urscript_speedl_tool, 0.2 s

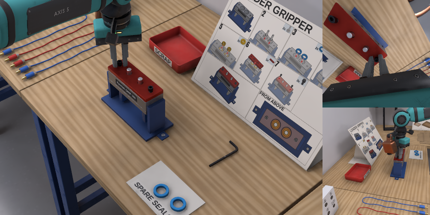R -106 820 1009, 0 100 1, -99 0 -16, 14. Camera 956, 0 70 72, 100 0 0

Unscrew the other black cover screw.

speedl(in_tool([-0.004, 0.002, -0.001, 0.00, 0.00, 0.00]), a=5)
rq_move(221)
